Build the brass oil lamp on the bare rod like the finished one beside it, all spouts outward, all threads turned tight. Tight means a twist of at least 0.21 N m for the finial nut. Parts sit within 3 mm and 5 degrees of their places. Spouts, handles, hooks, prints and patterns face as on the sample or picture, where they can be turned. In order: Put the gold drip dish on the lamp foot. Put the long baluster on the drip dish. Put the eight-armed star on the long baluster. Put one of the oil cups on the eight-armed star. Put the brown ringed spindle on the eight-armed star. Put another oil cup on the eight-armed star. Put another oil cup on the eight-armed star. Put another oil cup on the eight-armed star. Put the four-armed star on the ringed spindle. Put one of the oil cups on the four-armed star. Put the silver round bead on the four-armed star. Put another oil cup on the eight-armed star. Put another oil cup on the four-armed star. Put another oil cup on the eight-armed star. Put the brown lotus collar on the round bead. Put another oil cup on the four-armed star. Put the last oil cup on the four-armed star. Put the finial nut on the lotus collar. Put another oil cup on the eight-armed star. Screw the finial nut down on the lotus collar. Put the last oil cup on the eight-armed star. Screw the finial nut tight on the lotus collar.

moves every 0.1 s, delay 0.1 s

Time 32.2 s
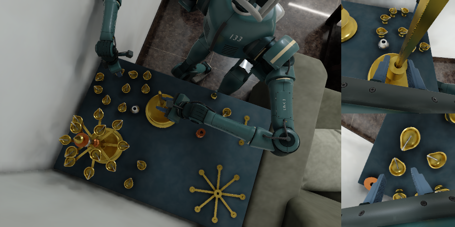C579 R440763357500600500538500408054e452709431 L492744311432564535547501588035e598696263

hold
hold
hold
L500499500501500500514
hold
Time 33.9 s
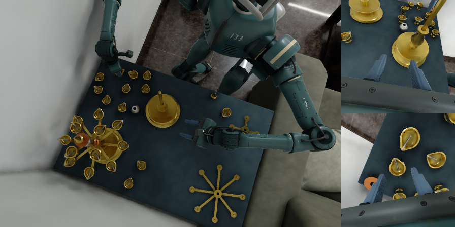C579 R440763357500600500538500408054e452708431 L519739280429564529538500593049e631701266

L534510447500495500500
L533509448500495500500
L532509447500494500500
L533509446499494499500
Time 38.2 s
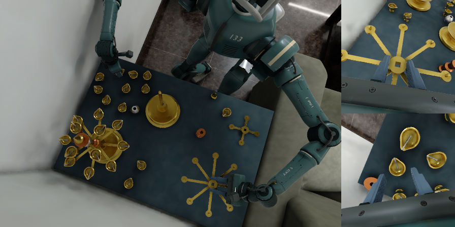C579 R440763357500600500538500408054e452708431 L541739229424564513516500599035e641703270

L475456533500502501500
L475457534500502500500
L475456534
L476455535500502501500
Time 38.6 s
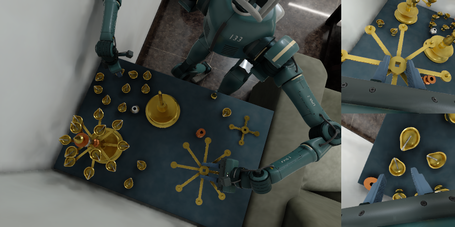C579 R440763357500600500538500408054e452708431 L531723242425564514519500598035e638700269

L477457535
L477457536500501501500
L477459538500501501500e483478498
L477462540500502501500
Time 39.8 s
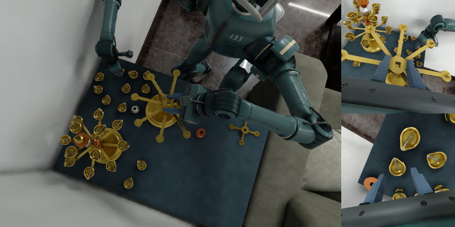C579 R440763357500600500538500408054e452708431 L499684298425564518525501597035e609673270

L488514524e486494503
L495514511
L499509502
hold
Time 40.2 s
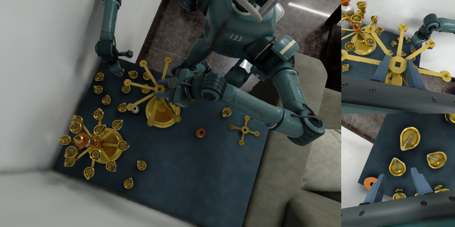C579 R440763357500600500538500408054e452708431 L493690310426564519525501597035e602670271

hold
hold
R500508501 L501506500
R500516501 L500514500501501500500
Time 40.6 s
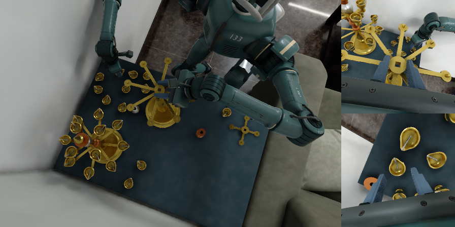C579 R440763357500600500538500408054e452708431 L493691310426564519526501597035e602670271

R500519501500499500500 L500518500
R500517500 L501519500
R500515500 L501525501
R500513500 L500533500
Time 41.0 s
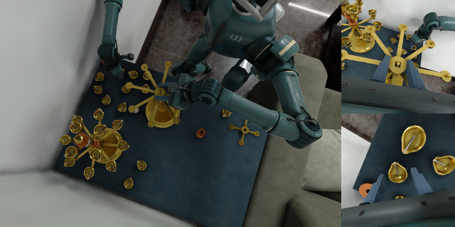C579 R440771358500600500539500408054e452711431 L493699310426564520526500596035e602673269

R500508500 L500544500e499511495
L501549500e499512495
L501552500e496515495
L501549500
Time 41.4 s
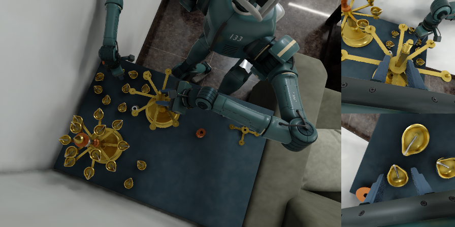C579 R440774358500600500539500408054e452713431 L492723310426564520526500597035e601680267

L501538501
L501527501
L501517500
L501511500
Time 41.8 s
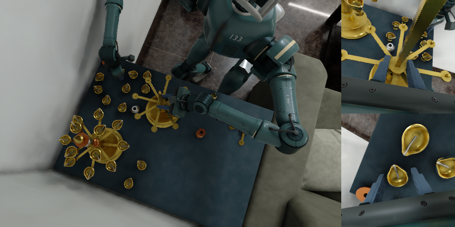C579 R440774358500600500539500408054e452713431 L492736310426564520526500597035e599685265

L501506500
hold
hold
hold
R500500500499500500460 L500499500500500500514
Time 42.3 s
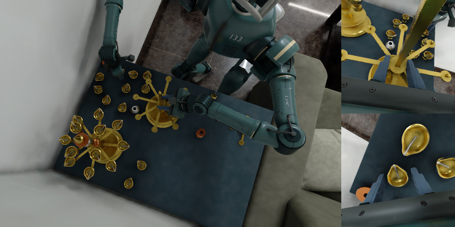C579 R440774358500600500539500408054e452713431 L492738310426564520526500596035e599687265

R500500500499500500460
R501500501500500500460
R501500500500500500460
R500500500500500500490
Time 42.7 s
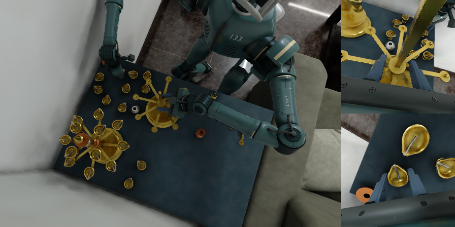C579 R440774358500600499539499408040e453713431 L492738310426564520526500596049e599687265

R500500500500500500490
R500495500500500500490 L504497499
R500487499 L511491497e513493501
R504479495 L523484492500502500500
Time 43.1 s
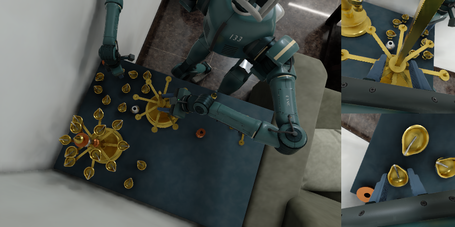C579 R440773358500600499539499408040e452713431 L494737310426564520526500596049e599687265

R510474489 L535481486500507500500
R517469482501499500500 L543485479500511500500
R523464476 L547493473500513500500
R528461473500498500500 L547504468500514500500
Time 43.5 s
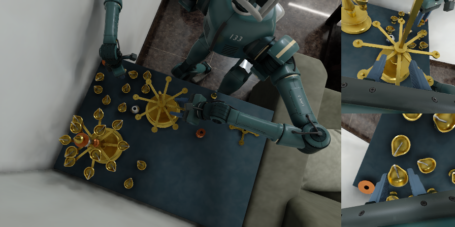C579 R447758350500600500540500408040e452707425 L512730301429564530539500592049e624691266

R531460473500498500500e502478471 L546512464500514500500
R533459474500498500500e504477471 L545518463500515499500
R534460477 L543522464500515499500e528516511
R538461481500498500500 L538528469500514500500e520510509
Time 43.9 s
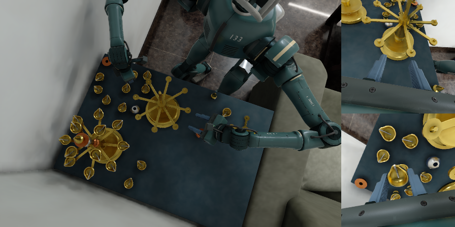C579 R459743340500600500542500409040e453700415 L529735287436564542556500583049e638700269

R542462485500498500500 L529534478500512500500
R546467489500498500500e509477480 L517535488499509499500
R549471492e511473481 L506527497499505499500
R553478493500498499500e513477478 L500517501
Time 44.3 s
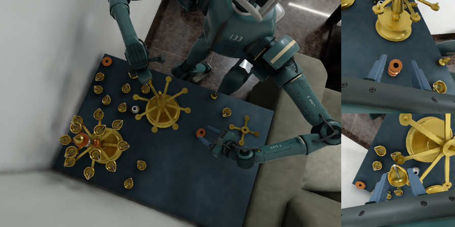C579 R478727334499600500545500411040e456690405 L539749278443564552568501573049e643704271

R555485491500498499500
R555494488500498500500 L499502500500500500500
R555500485500498500500
R551508484
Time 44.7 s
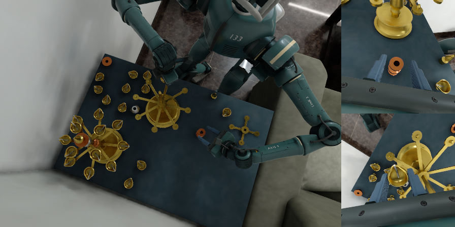C579 R502722330499600500547501412040e462683393 L539752279444564552568501573049e642704271

R541517485500499499500
R529522489
R516520494
R505514498499499500500
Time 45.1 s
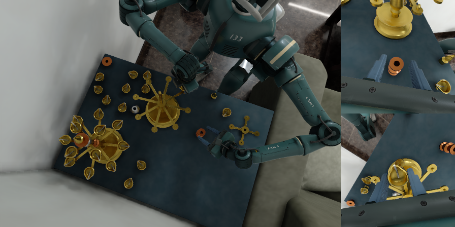C579 R518730324499600501548501413040e470683380 L539752279444564552568501573049e642704271

R501506499
R500501500
hold
hold
R500504500501500500500 L498507502
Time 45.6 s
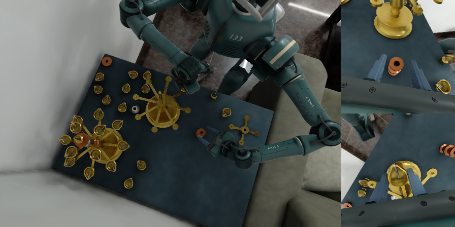C579 R519732324499600500549500413040e470685379 L539752279444564552568501573049e642704271

R500508500 L496514504
R500510500 L495518505
R500509500 L496517505
R500506500 L496516504
